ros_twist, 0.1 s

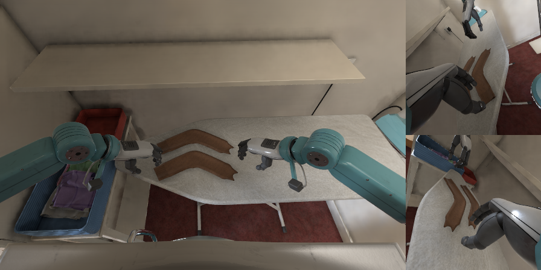R 367 -153 985, 6 7 -100, 62 78 9, 44, tips 15 17 124, 21 76 125, 4 76 125. L 348 172 991, 0 0 -100, -52 86 0, 43, tips 15 -18 124, 21 -76 126, 4 -76 125. Base. Head 0 54. Camera 101 0 1503, 58 0 -81, 0 -100 0

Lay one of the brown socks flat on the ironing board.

right_twist: {linear: {x: 0.021, y: 0.116, z: -0.047}, angular: {x: -0.08, y: 0.00, z: 0.26}}
right_gripper: {position: 0.044}
right_thumb: {thumb_x: 0.000, thumb_y: 0.000, thumb_z: 0.000}
right_index: {index_x: 0.000, index_y: 0.000, index_z: 0.000}
right_middle: {middle_x: 0.000, middle_y: 0.000, middle_z: 0.000}
left_twist: {linear: {x: 0.058, y: -0.066, z: -0.063}, angular: {x: 0.00, y: 0.00, z: 0.00}}
left_gripper: {position: 0.043}
left_thumb: {thumb_x: 0.000, thumb_y: 0.000, thumb_z: 0.000}
left_index: {index_x: 0.000, index_y: 0.000, index_z: 0.000}
left_middle: {middle_x: 0.000, middle_y: 0.000, middle_z: 0.000}
cmd_vel: {linear: {x: 0.000, y: 0.000}, angular: {z: 0.00}}
head: {pan: 0.00, tilt: 0.00}
